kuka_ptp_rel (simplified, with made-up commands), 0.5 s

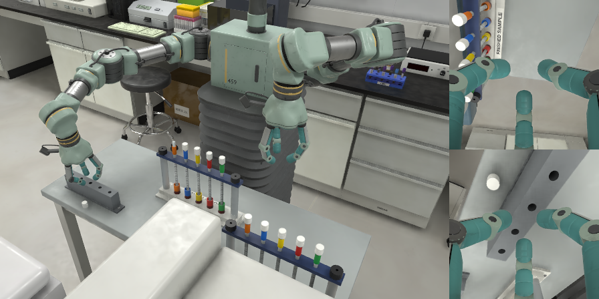R joints 92 25 -102 49 -113 111 -14, 610 -263 99, -17 0 -99, -99 0 17, 28, tips 0 -22 146, 20 11 146, -19 11 147. L joints 132 42 -122 82 -98 115 -147, 514 315 342, 1 0 -100, -78 -62 0, 32, tips 0 24 147, 21 -12 147, -21 -12 147. Torso joints 337. Base. Camera 1174 557 831, -71 -42 -57, -51 86 1

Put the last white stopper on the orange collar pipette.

R: PTP_REL {A1 0.74, A2 2.19, A3 0.58, A4 4.93, A5 -0.35, A6 -0.43, A7 2.95}
L: PTP_REL {A1 1.40, A2 1.26, A3 0.27, A4 2.68, A5 -0.22, A6 0.14, A7 1.43}
L: GRIP(31.5)
SET_base({forward 37.3, left 1.5, turn_left 0.00})
